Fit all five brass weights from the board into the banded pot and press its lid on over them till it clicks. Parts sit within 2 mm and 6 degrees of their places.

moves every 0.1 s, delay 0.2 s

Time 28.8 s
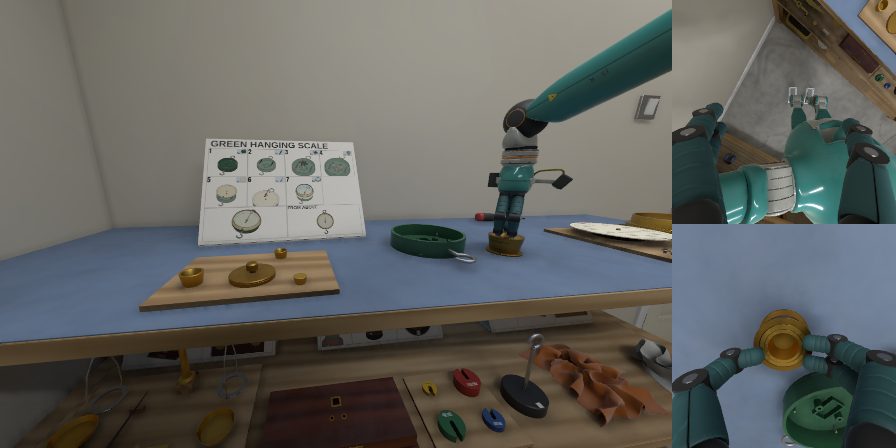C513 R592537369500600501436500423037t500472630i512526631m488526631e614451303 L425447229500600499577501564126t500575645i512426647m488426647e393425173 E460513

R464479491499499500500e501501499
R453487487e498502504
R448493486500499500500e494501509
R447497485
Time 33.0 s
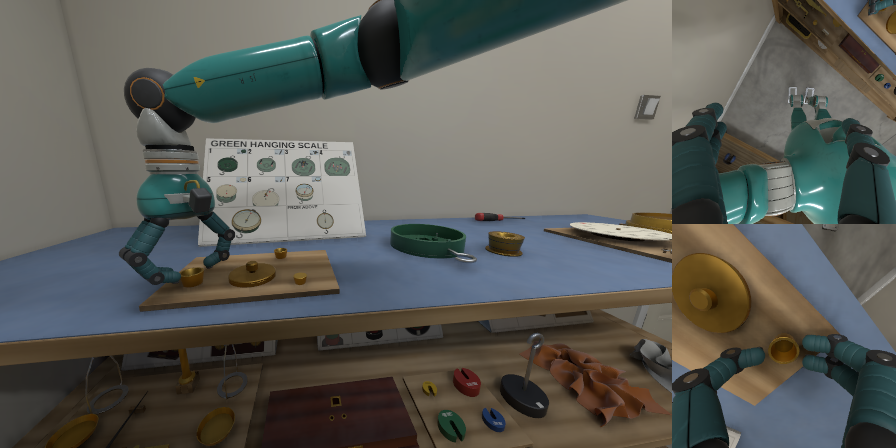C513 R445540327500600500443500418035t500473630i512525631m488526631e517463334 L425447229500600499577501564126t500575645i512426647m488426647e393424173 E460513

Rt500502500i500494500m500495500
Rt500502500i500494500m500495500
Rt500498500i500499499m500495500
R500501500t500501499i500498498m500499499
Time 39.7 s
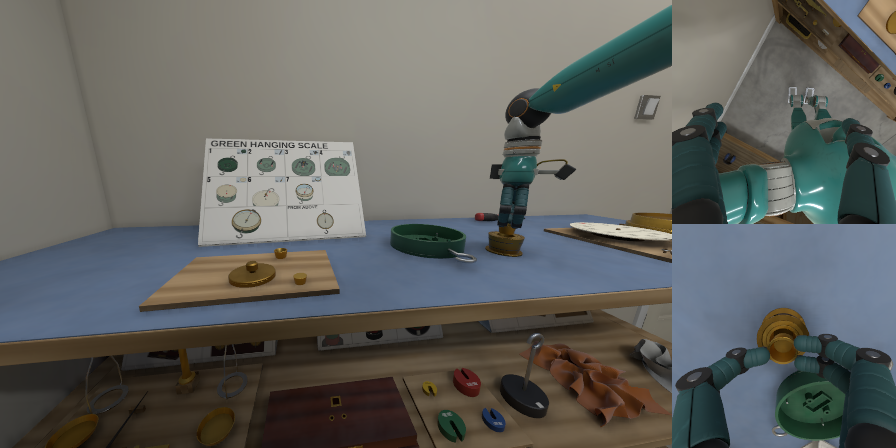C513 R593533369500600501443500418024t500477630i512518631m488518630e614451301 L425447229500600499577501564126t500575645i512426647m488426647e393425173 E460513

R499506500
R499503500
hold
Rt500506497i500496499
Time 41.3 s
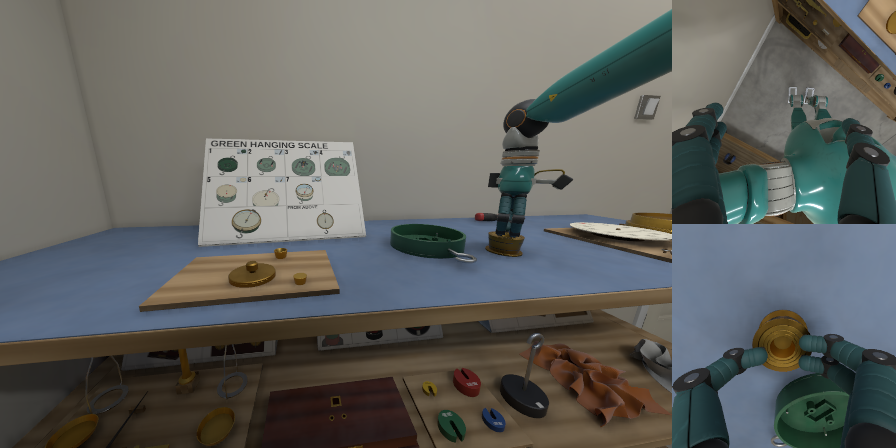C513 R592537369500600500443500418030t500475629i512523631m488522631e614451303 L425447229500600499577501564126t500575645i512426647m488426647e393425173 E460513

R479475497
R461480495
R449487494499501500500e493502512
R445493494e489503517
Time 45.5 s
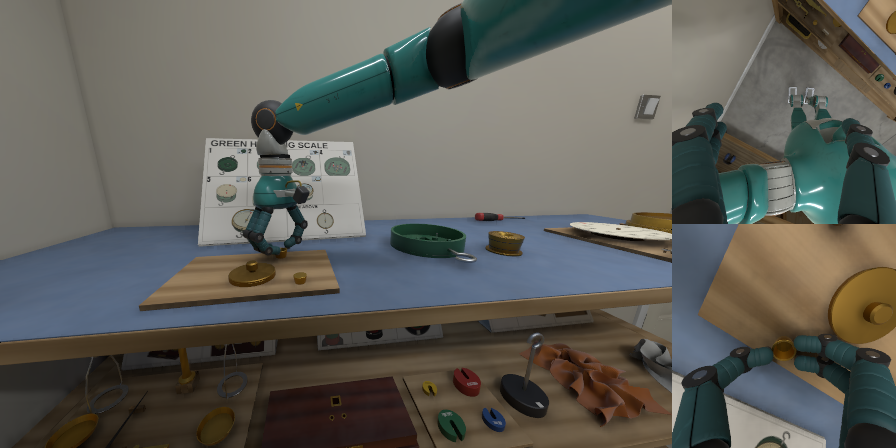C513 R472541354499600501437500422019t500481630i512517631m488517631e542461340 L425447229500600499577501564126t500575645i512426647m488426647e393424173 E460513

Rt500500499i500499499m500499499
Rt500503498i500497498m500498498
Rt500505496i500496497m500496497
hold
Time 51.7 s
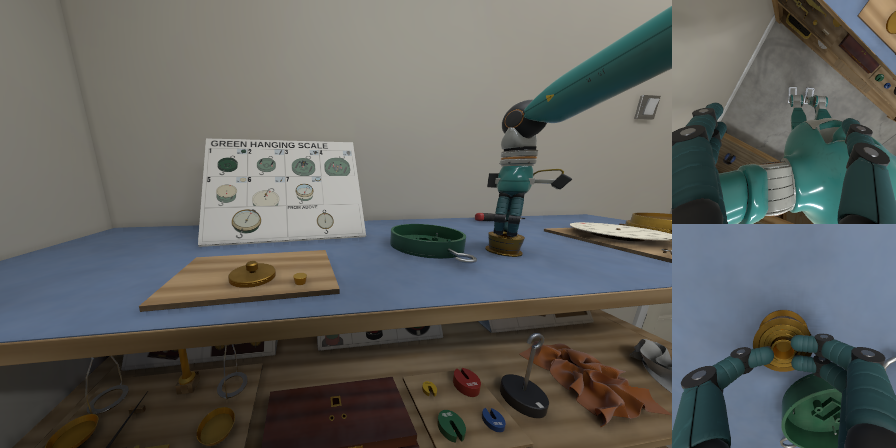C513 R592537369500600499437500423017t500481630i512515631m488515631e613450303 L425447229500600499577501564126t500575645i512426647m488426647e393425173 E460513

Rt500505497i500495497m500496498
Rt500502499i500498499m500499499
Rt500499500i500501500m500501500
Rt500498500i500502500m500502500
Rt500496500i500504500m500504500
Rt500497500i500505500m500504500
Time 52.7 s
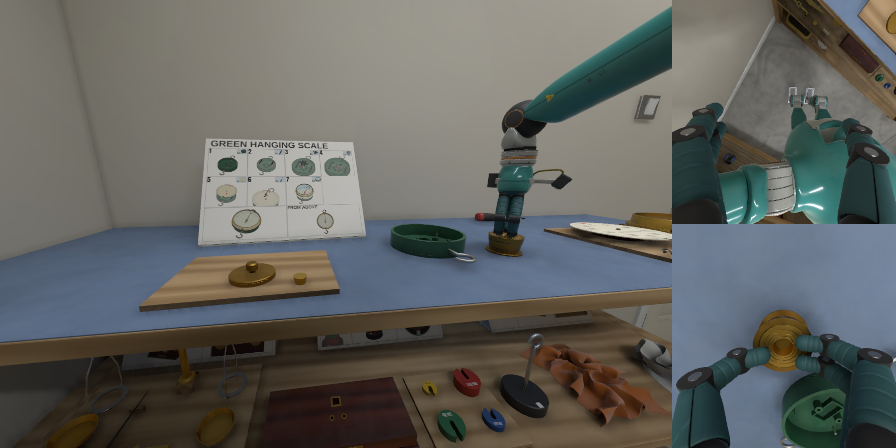C513 R592537369500600499437500423025t500478630i512520631m488519631e613450303 L425447229500600499577501564126t500575645i512426647m488426647e393425173 E460513

R496478498e506502492
R482477493500499500500
R466481487500498500500
R456487484500498500500
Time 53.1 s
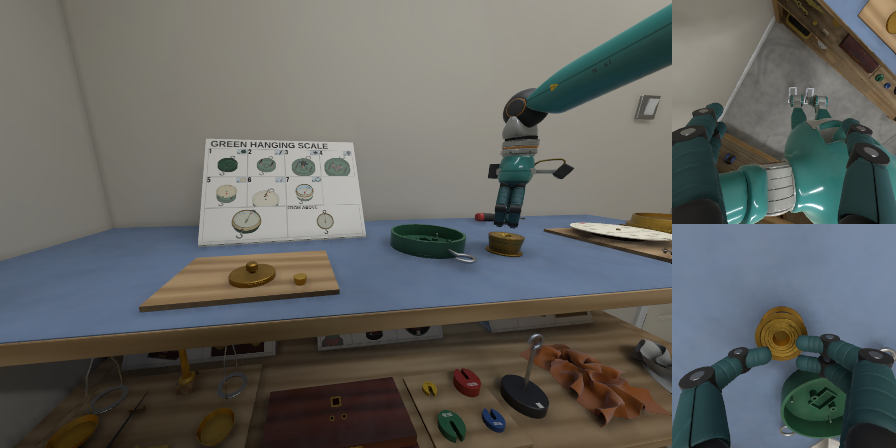C513 R591531368500600500437500423024t500479630i512519631m488519631e614451302 L425447229500600499577501564126t500575645i512426647m488426647e393425173 E460513

R451492482500498500500
R449497481500498500500
R449499481500498500500e492503513
R448499481499498501500
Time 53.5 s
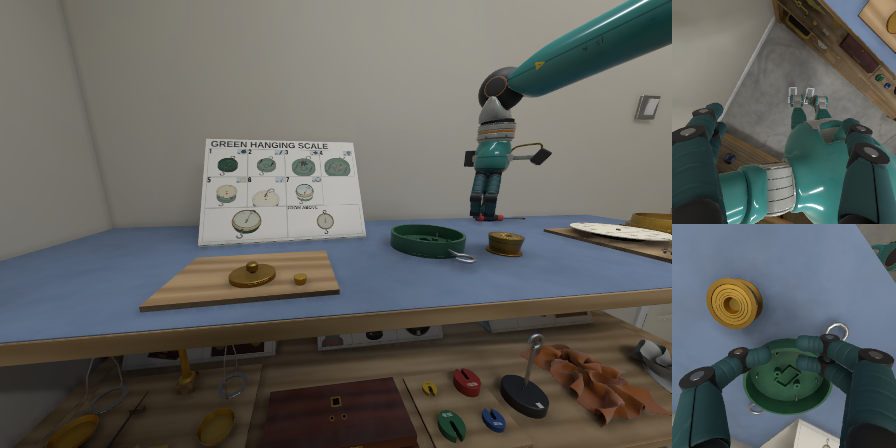C513 R572526361501600500439501420024t500479630i512519631m488519631e614450302 L425447229500600499577501564126t500575645i512426647m488426647e393425173 E460513

R449500481499498501500
R450500480500497500500
R448500480500497500500
R448500481500498501500
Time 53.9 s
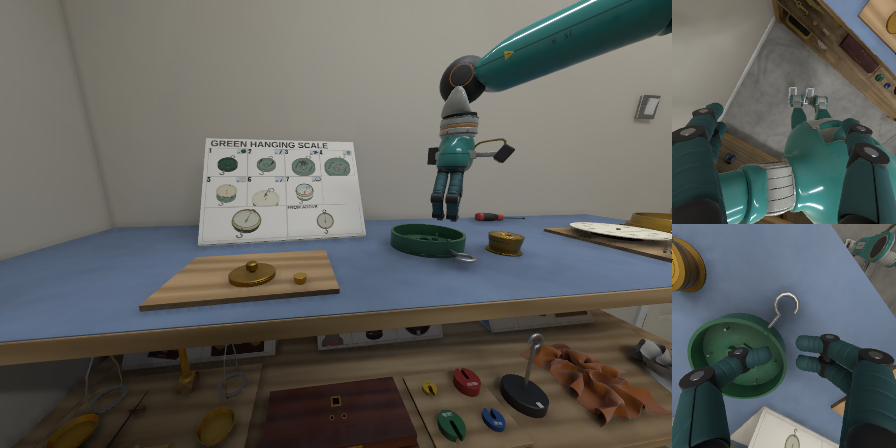C513 R550525352501600500442500419024t500479630i512519631m488519631e609450308 L425447229500600499577501564126t500575645i512426647m488426647e393424173 E460513

R449500481500498501500
R449500480500497501500
R449500480500497501500e465500526
R449501481e458500526
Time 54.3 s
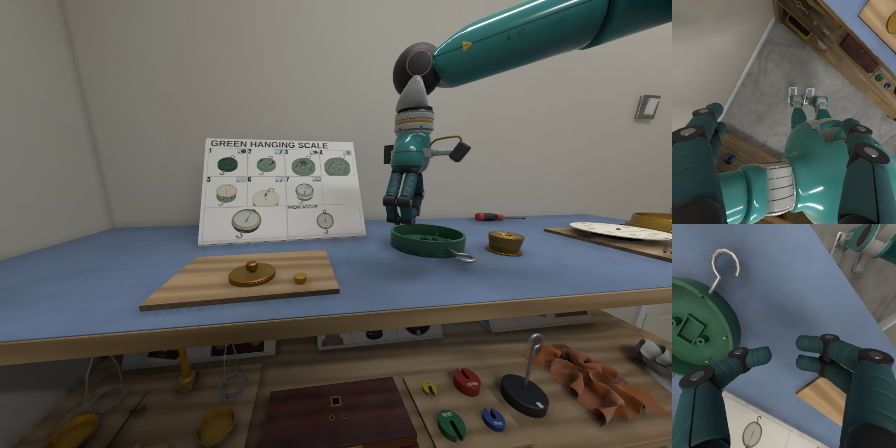C513 R528525344501600501445501416024t500479630i512519631m488519631e598451320 L425447229500600499577501564126t500575645i512426647m488426647e393424173 E460513

R448501481500498500500e455501525
R449503480499498500500e453502522
R450504480500498501500e452502518
R454509482500498501500e454505515
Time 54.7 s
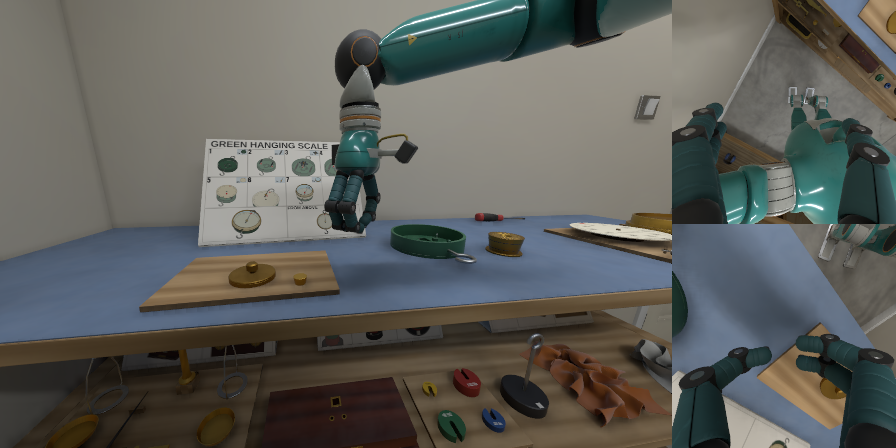C513 R506526335501600500448501415024t500479630i512519631m488519631e581452331 L425447229500600499577501564126t500575645i512426647m488426647e393424173 E460513

R462514485500498501500e459507510
R476520490e471508506
R489520496
R496512499
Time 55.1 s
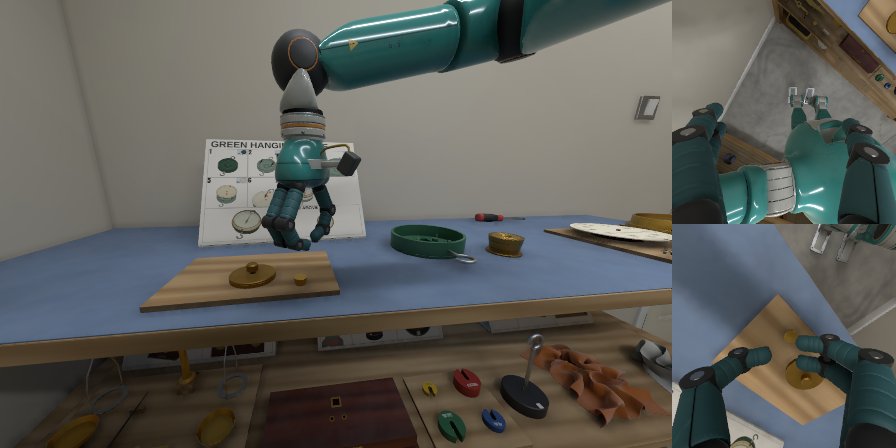C513 R488531328500600500450500413024t500479630i512519631m488519631e561453338 L425447229500600499577501564126t500575645i512426647m488426647e393424173 E460513

hold
hold
hold
R501509500
R501517501
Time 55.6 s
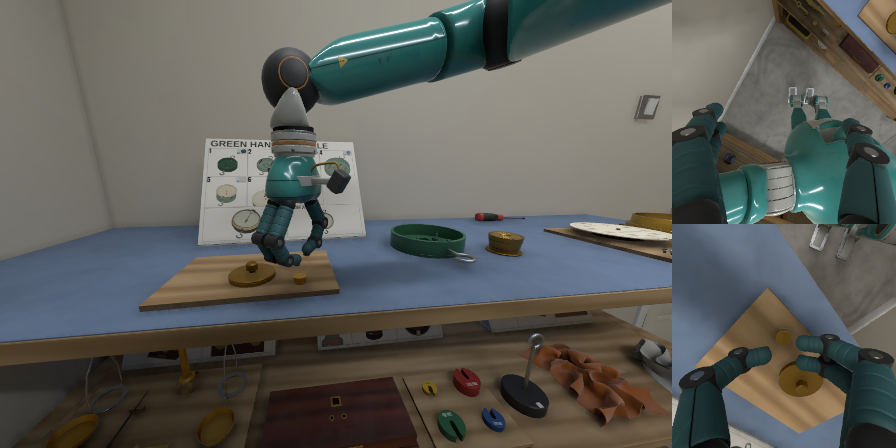C513 R486535327500600500450500413024t500479630i512519631m488519631e557456339 L425447229500600499577501564126t500575645i512426647m488426647e393424173 E460513

R501518501
R500514500
R500508499
R500503500
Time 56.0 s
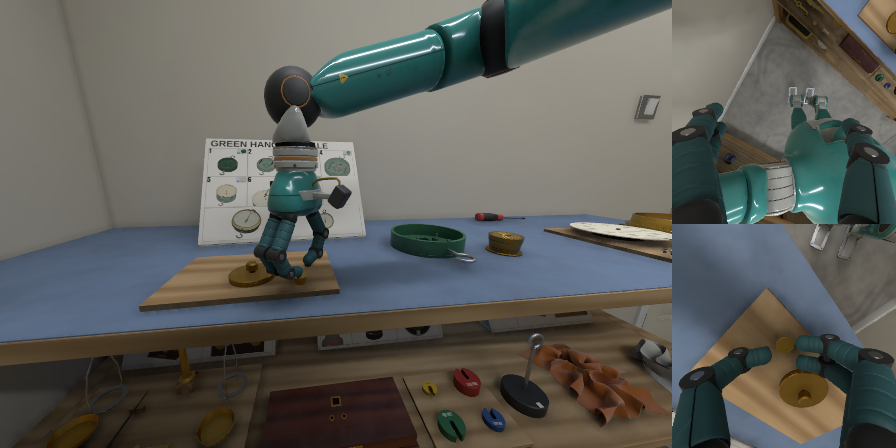C513 R486540327500600500450500413024t500479630i512519631m488519631e556458339 L425447229500600499577501564126t500575645i512426647m488426647e393425173 E460513

hold
hold
Rt500505500i500496500m500495500
Ri500495500
Rt500505500i500495500m500495500
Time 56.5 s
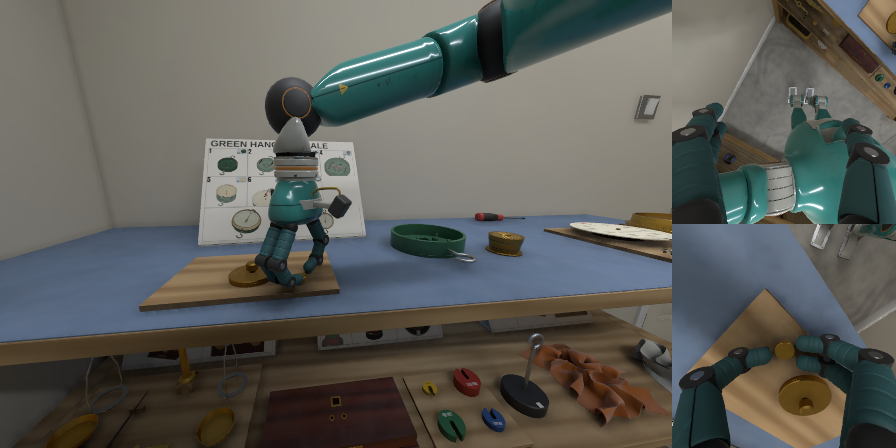C513 R486542327500600500450500413023t500479630i512519631m488519631e556459339 L425447229500600499577501564126t500575645i512426647m488426647e393424173 E460513

Rt500503500i500495500m500494500
Rt500503500i500495500m500494500
Rt500503500i500495500m500494500
Rt500500498i500499499m500499498
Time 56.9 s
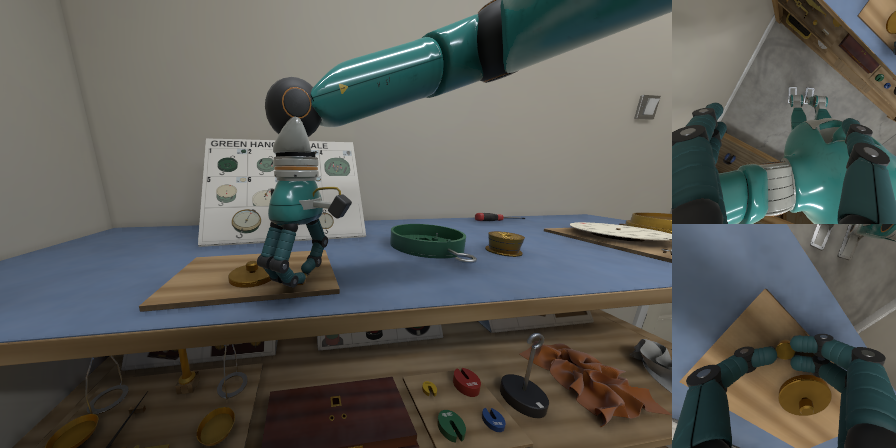C513 R486542327500600500450500413012t500484630i512514631m488513631e556459339 L425447229500600499577501564126t500575645i512426647m488426647e393425173 E460513

Rt500502497i500498498m500498497
Rt500504496i500497497m500496496
Rt500505497m500496498
Rt500506498i500496498m500495498
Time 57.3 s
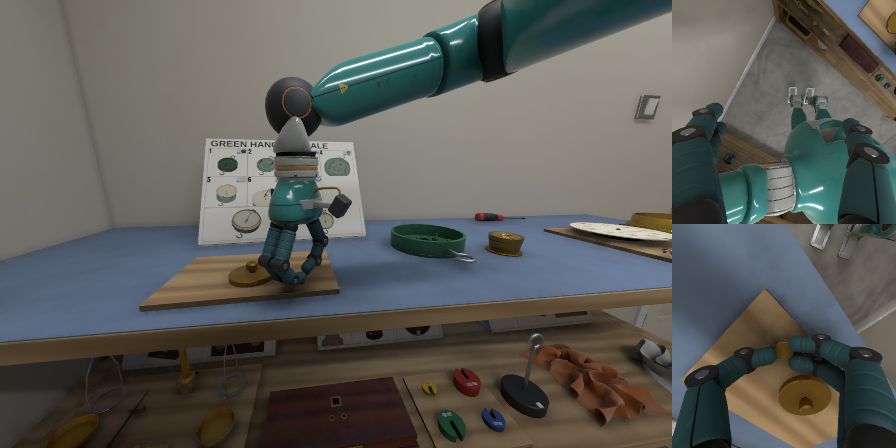C513 R486542327500600500450500413011t500484629i512513630m488512631e556459339 L425447229500600499577501564126t500575645i512426647m488426647e393425173 E460513

hold
hold
hold
hold
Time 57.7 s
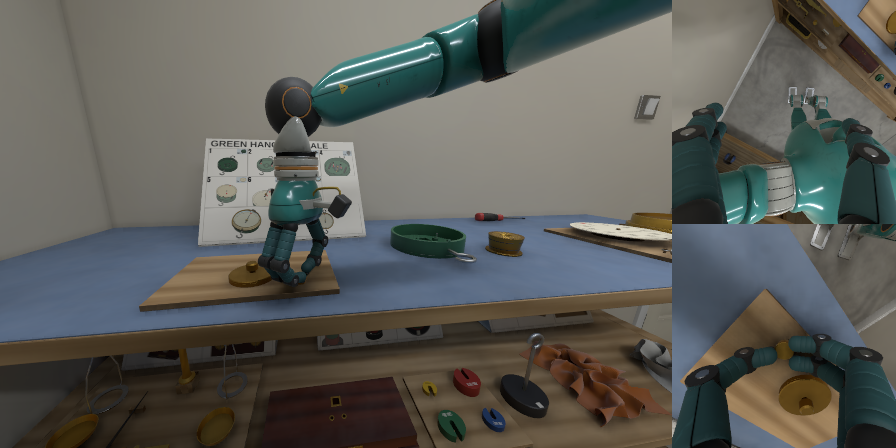C513 R486542327500600500450500413011t500485629i512513630m488512631e556459339 L425447229500600499577501564126t500575645i512426647m488426647e393425173 E460513

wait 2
R500499500
R500498500
R500495500
R500492500
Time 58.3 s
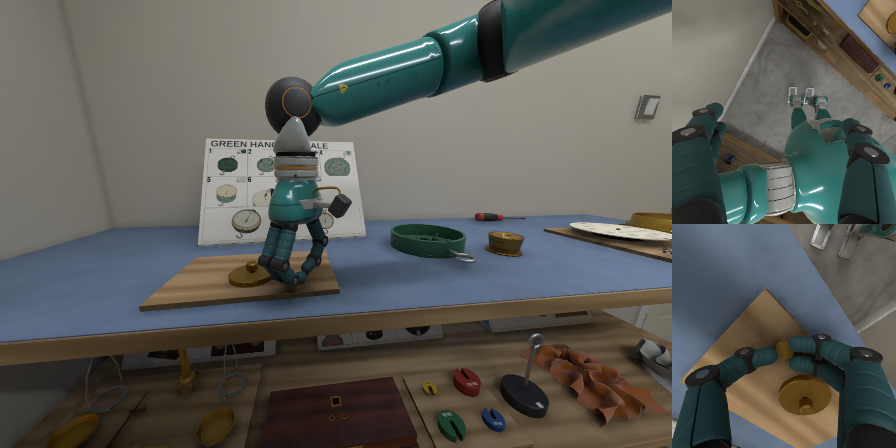C513 R486542327500600500450500413011t500485630i512513630m488512631e556459339 L425447229500600499577501564126t500575645i512426647m488426647e393425173 E460513

R500489500
R500488500
R500489500
R500492500
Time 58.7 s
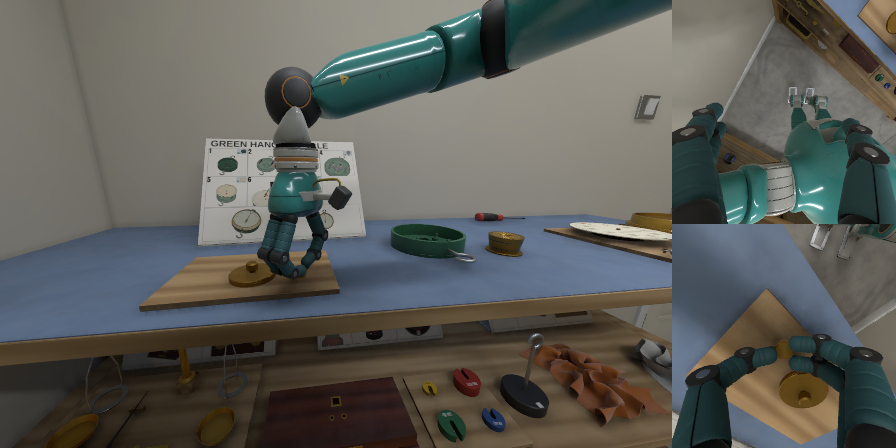C513 R486539327500600500450500413011t500485630i512513630m488512631e556458339 L425447229500600499577501564126t500575645i512426647m488426647e393424173 E460513

R500496500
R500499500500500499500
hold
hold
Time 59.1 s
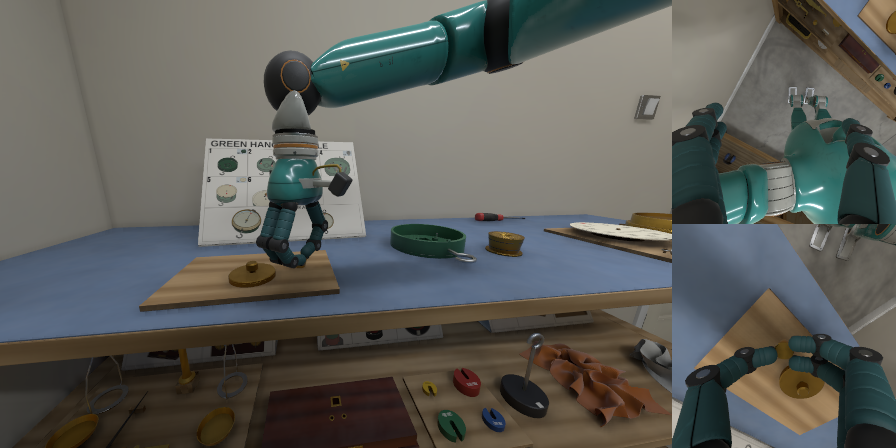C513 R486536327500600500450500413011t500485630i512513630m488512631e557456339 L425447229500600499577501564126t500575645i512426647m488426647e393425173 E460513

R502489501
R507480503
R521480508
R536486513
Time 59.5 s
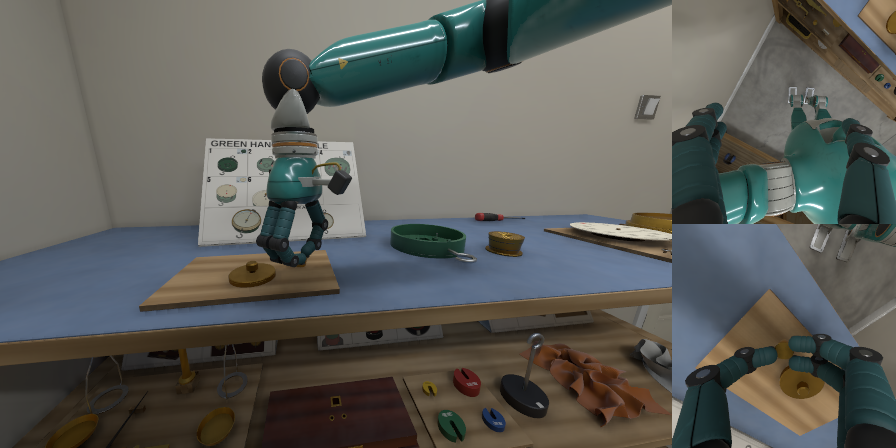C513 R487534328501600500450501413011t500485630i512513630m488512631e557456339 L425447229500600499577501564126t500575645i512426647m488426647e393425173 E460513

R545492517
R548495519501500499500
R549498519
R549499519
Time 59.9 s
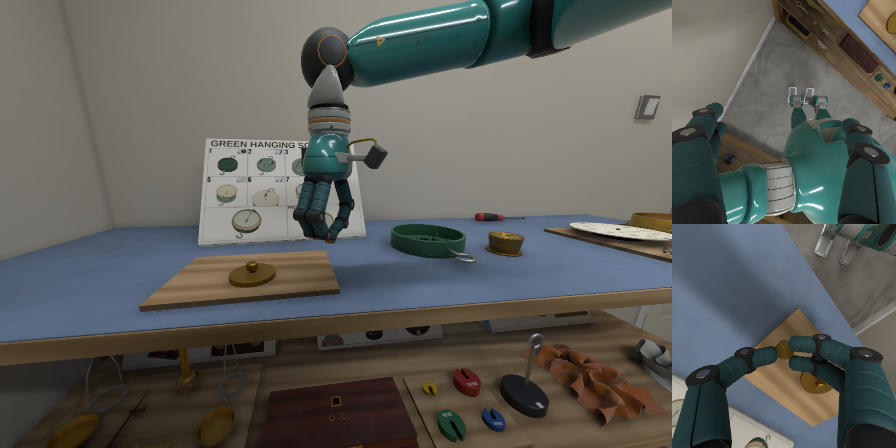C513 R500527333500600500450500413011t500485630i512513630m488512631e573453335 L425447229500600499577501564126t500575645i512426647m488426647e393425173 E460513

R549500519500500499500
R549500519
R550500519501500499500
R550500519
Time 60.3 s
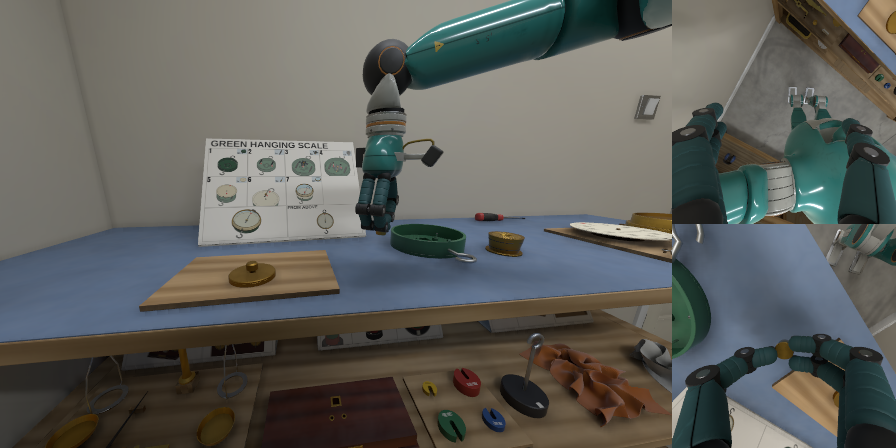C513 R521527341501600501450502413011t500485630i512513630m488512631e592452325 L425447229500600499577501564126t500575645i512426647m488426647e393425173 E460513

R550500519501500499500
R549500519e523501476
R549500519501500499500e520502477
R549500519501500499500
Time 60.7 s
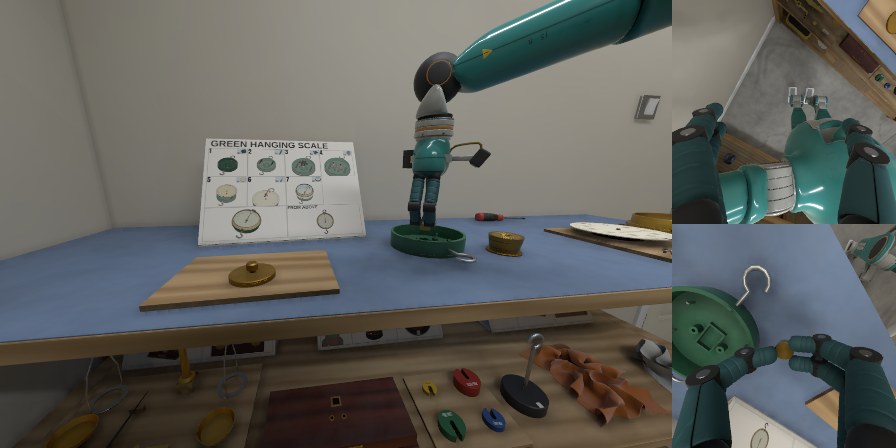C513 R543527350501600502450503413011t500485630i512513630m488512631e605450313 L425447229500600499577501564126t500575645i512426647m488426647e393425173 E460513

R550500518
R550499518501500499500
R549501518
R548502518501500499500e507502490
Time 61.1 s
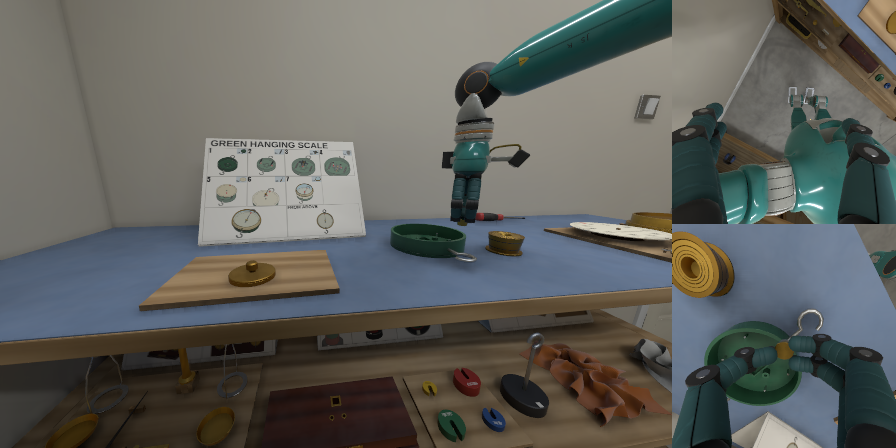C513 R564527358502600503450504413011t500485630i512513630m488512631e612450304 L425447229500600499577501564126t500575645i512426647m488426647e393424173 E460513

R545504517e505504494
R539507515501500499500
R529511511
R516513506
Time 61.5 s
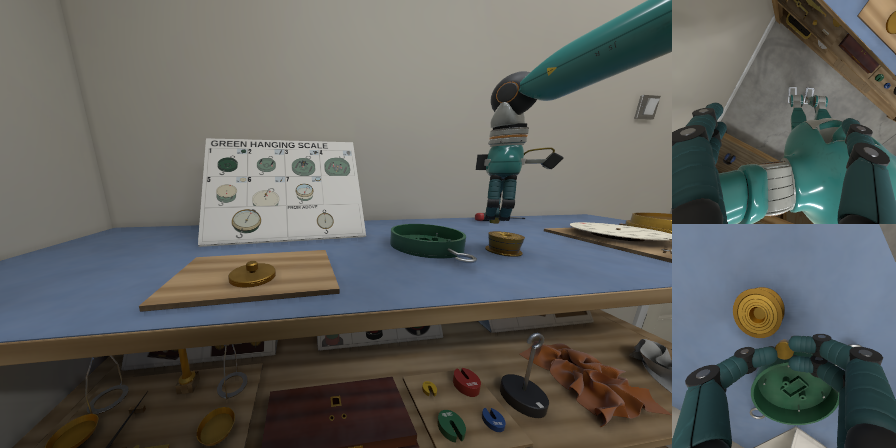C513 R584528366503600504451505413011t500485630i512513630m488512631e615450299 L425447229500600499577501564126t500575645i512426647m488426647e393425173 E460513

R506509503
hold
R500500500
hold
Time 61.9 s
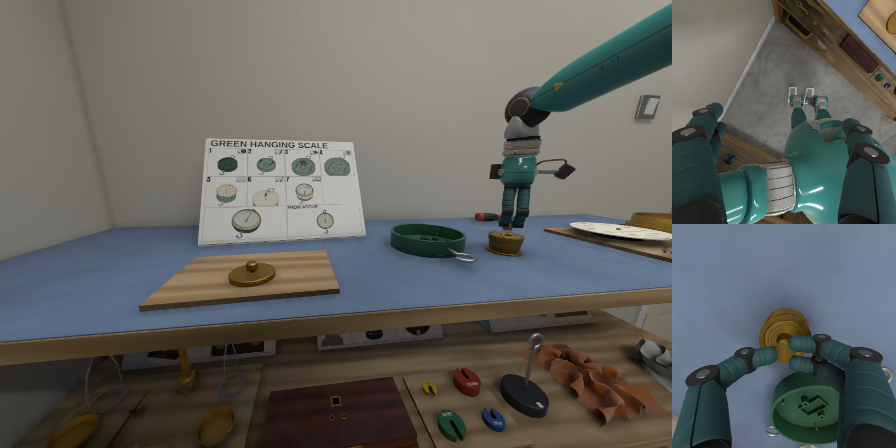C513 R593532369503600505450506413011t500485630i512513630m488512631e615450300 L425447229500600499577501564126t500575645i512426647m488426647e393424173 E460513

R500501500
R500505500
R500509499
R500510499
R500508500
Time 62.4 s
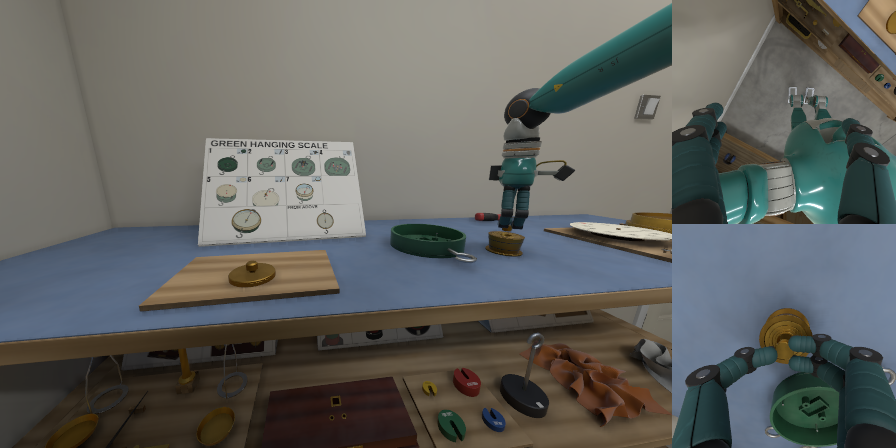C513 R593533369503600505450506413011t500485630i512513630m488512631e615450300 L425447229500600499577501564126t500575645i512426647m488426647e393424173 E460513

hold
hold
R500500500
hold
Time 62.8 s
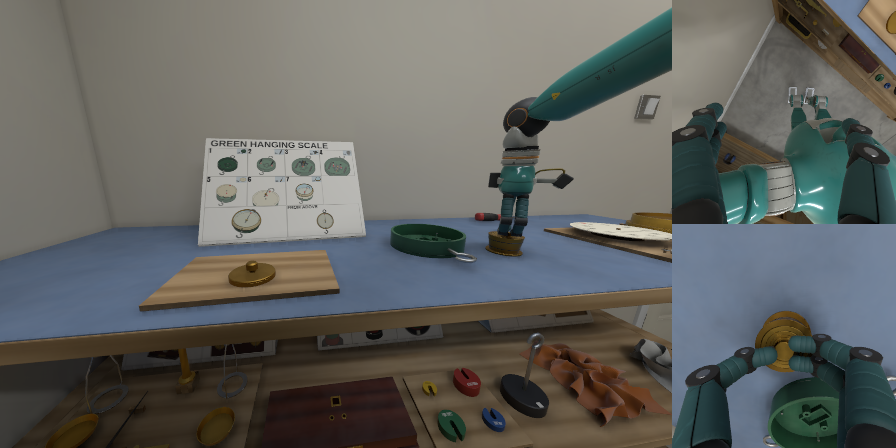C513 R593537369504600505450506413011t500485630i512513630m488512631e614450301 L425447229500600499577501564126t500575645i512426647m488426647e393424173 E460513

Rt500504497i500497498m500497499
Rt500501499i500499499m500499499
Rt500499500i500501500m500501500
Rt500498500i500502500m500502500
Rt500496500i500504500m500504500
Rt500494500i500506500m500507500
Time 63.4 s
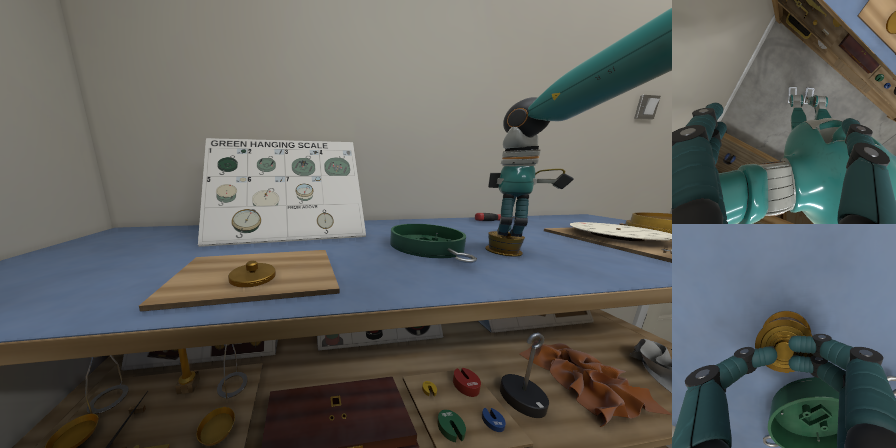C513 R593537369503600505450506413011t500484630i512513630m488512631e614450301 L425447229500600499577501564126t500575645i512426647m488426647e393424173 E460513

Rt500496500
hold
hold
hold
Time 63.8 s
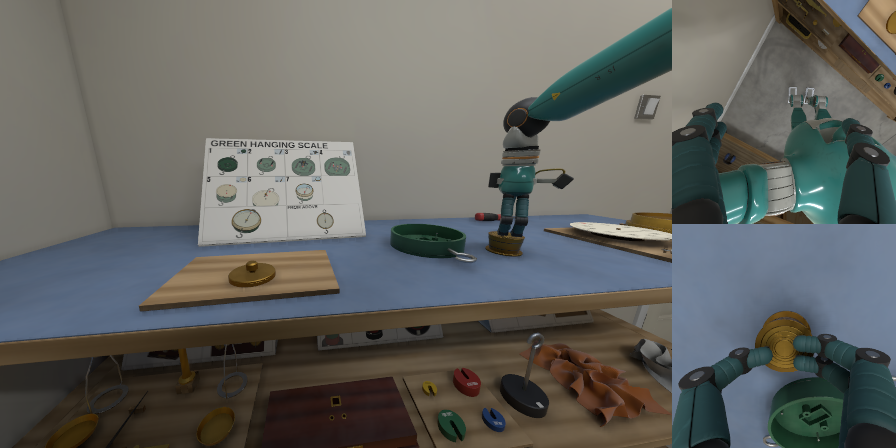C513 R593537369503600505450506413022t500479630i512518630m488518631e614450301 L425447229500600499577501564126t500575645i512426647m488426647e393424173 E460513

R500498500t500501500
R499488500
R495478499
R480476494e503501496
R463480489499501500500e500502501
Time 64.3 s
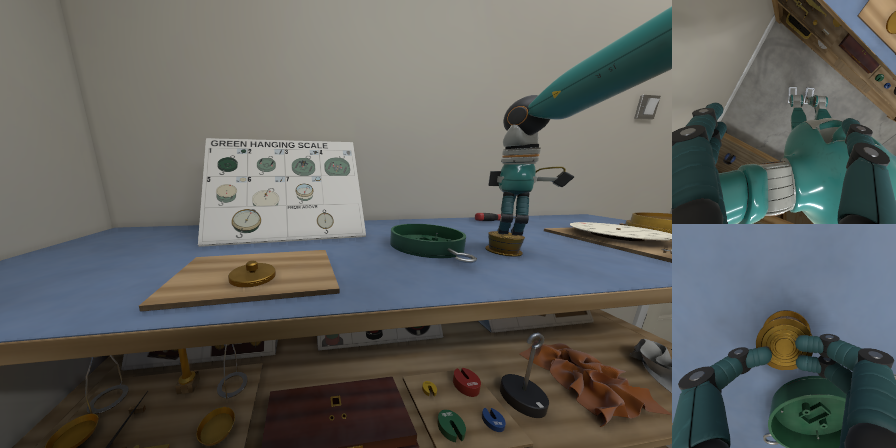C513 R593534369503600505450506413023t500479630i512519630m488520631e614450301 L425447229500600499577501564126t500575645i512426647m488426647e393424173 E460513

R452487487
R448494486499501501500
R446497486499501501500
R445499485499501501500
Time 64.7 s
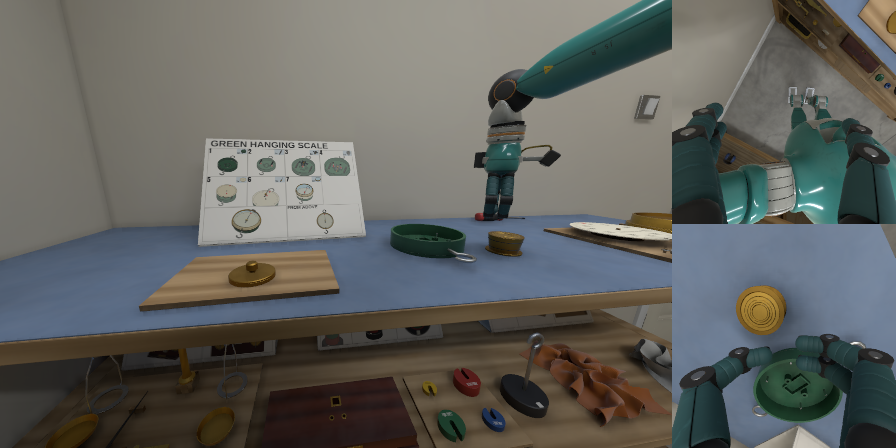C513 R579526365504600504450506414023t500480630i512519630m488520631e614450301 L425447229500600499577501564126t500575645i512426647m488426647e393425173 E460513

R445500485499501501500
R445500485499501501500
R446500485499501501500
R446500485499501501500
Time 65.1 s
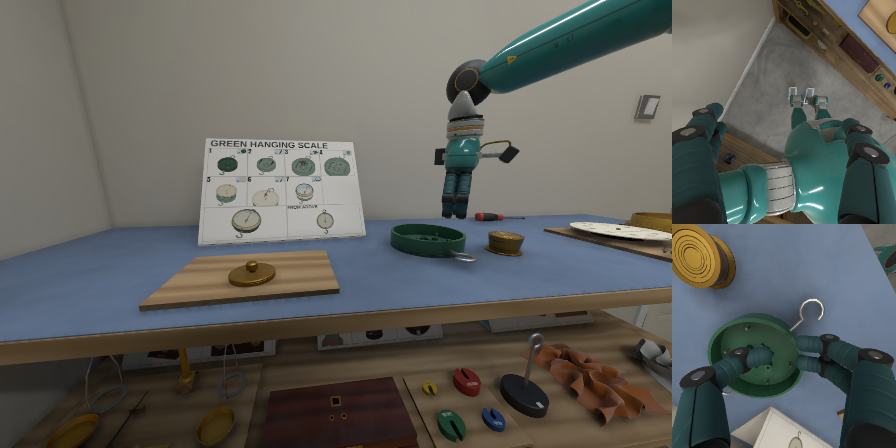C513 R555525358503600503448504414023t500480630i512519630m488520631e609450309 L425447229500600499577501564126t500575645i512426647m488426647e393424173 E460513

R446500485499501501500
R446500485e467501527
R446500485500501501500
R445500485500502501500
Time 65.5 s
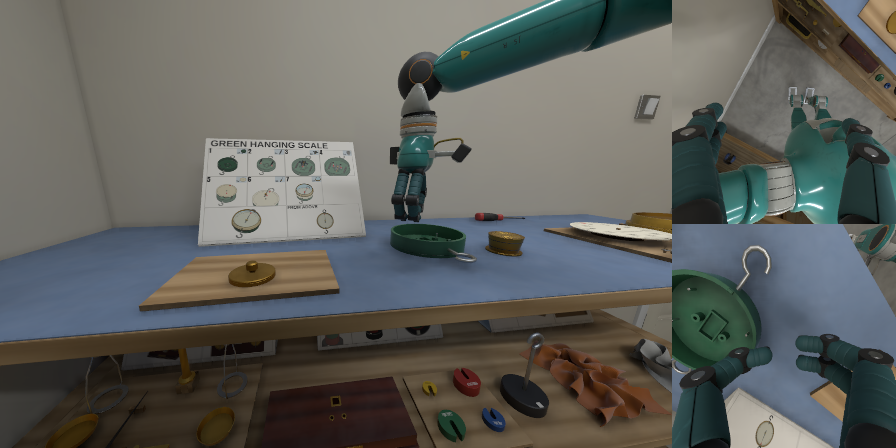C513 R532525352502600502447503415023t500480630i512519630m488520631e597451321 L425447229500600499577501564126t500575645i512426647m488426647e393424173 E460513

R447501484
R446500484499501501500e454501520
R446500485499501501500e453501517
R446500485499501501500e450502514
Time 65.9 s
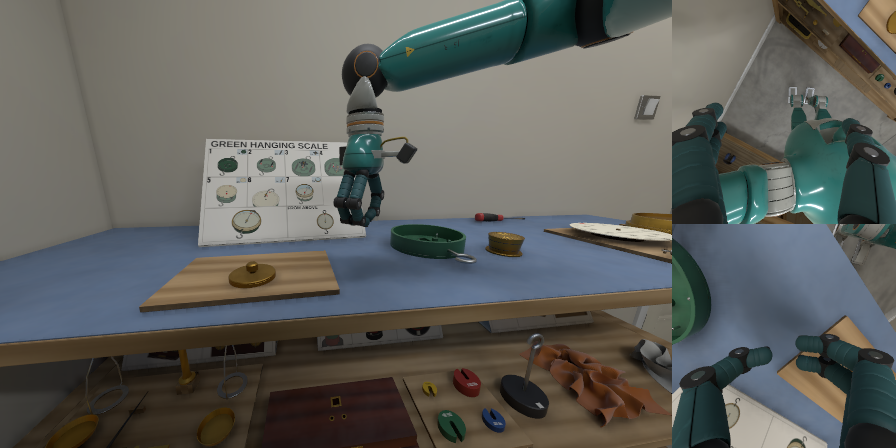C513 R509525345502600502445503416023t500480630i512519630m488520631e580452332 L425447229500600499577501564126t500575645i512426647m488426647e393425173 E460513

R446502484e450501510
R448504485500501501500
R451506486
R457510487
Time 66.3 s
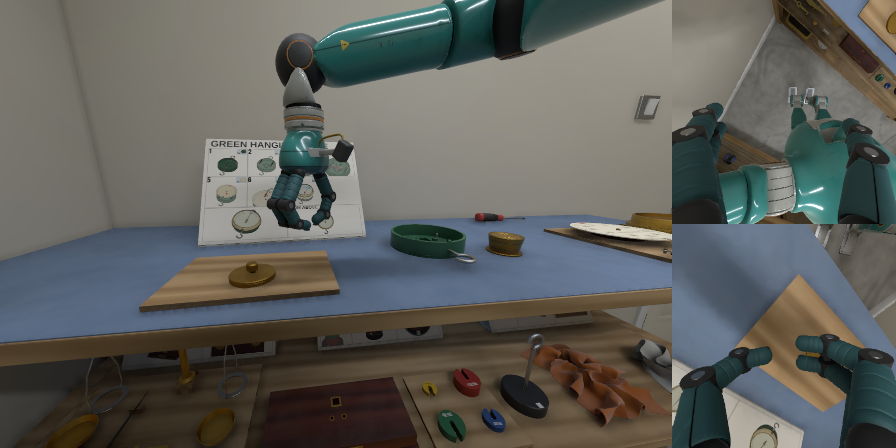C513 R486526338501600500444501417023t500480630i512519630m488520631e558453338 L425447229500600499577501564126t500575645i512426647m488426647e393425173 E460513

R471515491500500501500
R484518496
R494512499
hold
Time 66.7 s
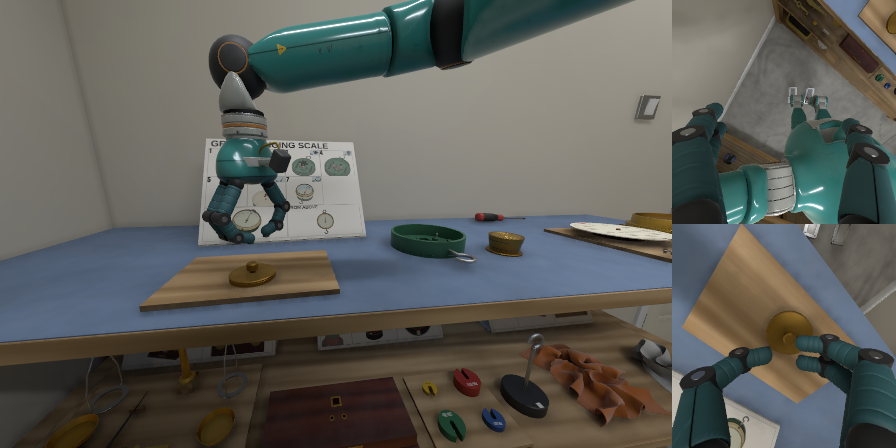C513 R468530333501600500444501417023t500480630i512519630m488520631e540456339 L425447229500600499577501564126t500575645i512426647m488426647e393424173 E460513

hold
R501507500
R501513500
R501516500499500501500
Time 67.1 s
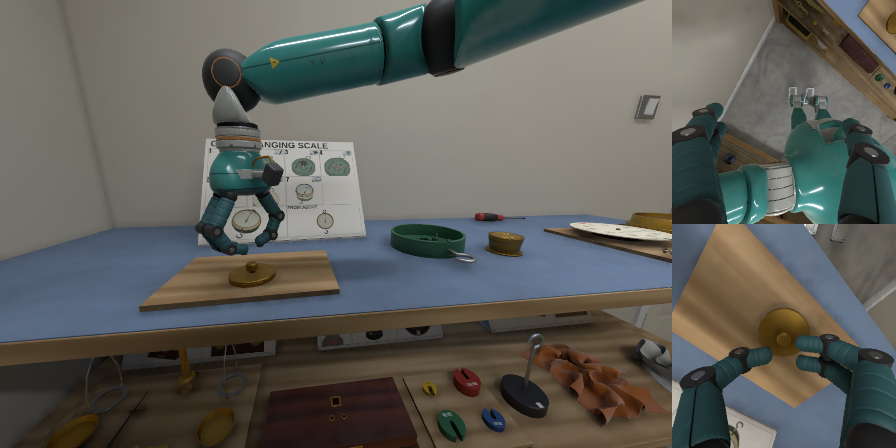C513 R466533332500600500443501418023t500480630i512519630m488520631e538457339 L425447229500600499577501564126t500575645i512426647m488426647e393424173 E460513

R500516500
R500514500
R500510500
hold
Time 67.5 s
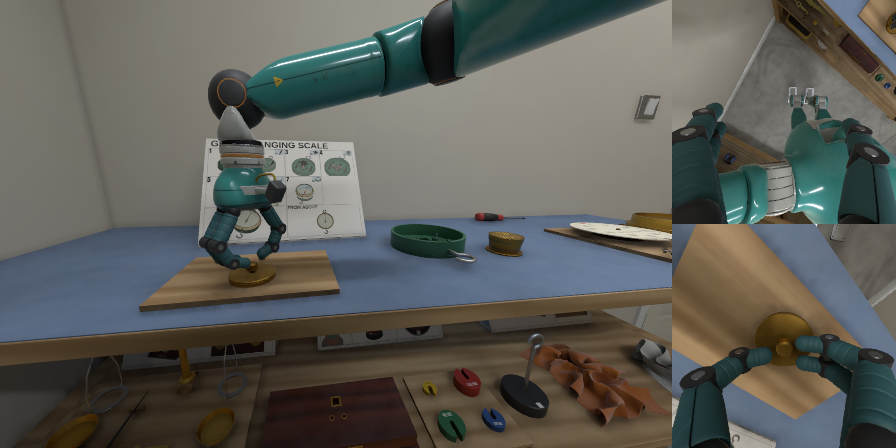C513 R466539332499600499443499418023t500480630i512519630m488520631e538461339 L425447229500600499577501564126t500575645i512426647m488426647e393425173 E460513

hold
R500500500
hold
Rt500504500i500496500m500495500
Rt500505500i500495500
R500500501m500495500
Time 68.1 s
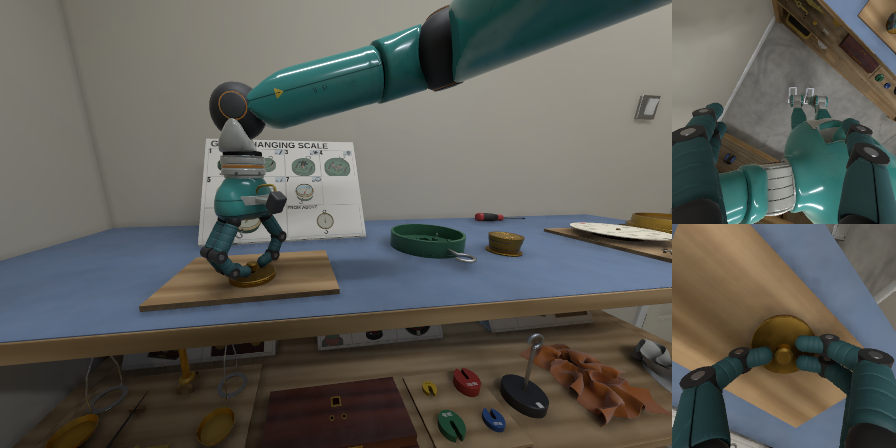C513 R466542332499600499443499418023t500480630i512519630m488519631e538462339 L425447229500600499577501564126t500575645i512426647m488426647e393425173 E460513

Rt500504500i500495500m500495500
Rt500498500i500495500m500495500
Ri500495500m500495499
Ri500495500m500499499
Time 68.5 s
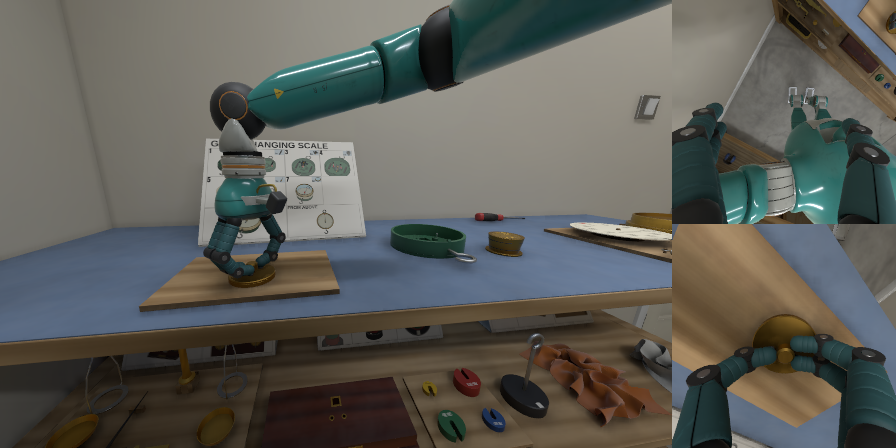C513 R466542332499600499443499418012t500485630i512514630m488513631e538462340 L425447229500600499577501564126t500575645i512426647m488426647e393425173 E460513

Rt500504498i500498499m500498498
Rt500509496i500497497m500496497
Ri500497497
Rt500506497m500495498
Rt500506497i500495498m500494498
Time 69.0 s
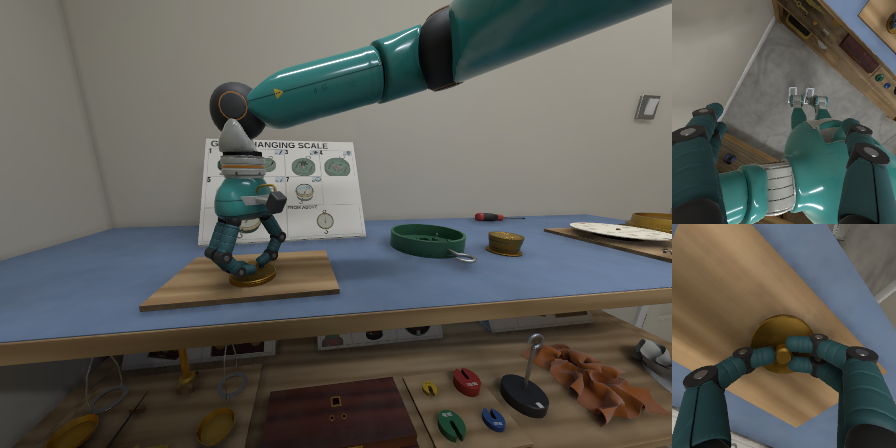C513 R466542332499600499443499418009t500484629i512510630m488511630e538462340 L425447229500600499577501564126t500575645i512426647m488426647e393425173 E460513

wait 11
R500499500
R500498500
R500494500
R500491500
